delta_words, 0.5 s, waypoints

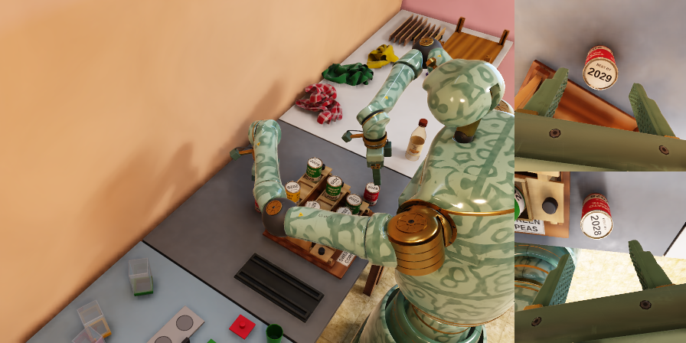R 389 1012 1044, 24 97 -6, 22 0 98, 65. L 34 1042 1010, 0 100 0, 23 0 97, 73. Base. Camera 1142, 1 70 72, 100 -2 0

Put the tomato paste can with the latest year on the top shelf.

R left 1 tipaway 0 L down 53 away 1 B500500500
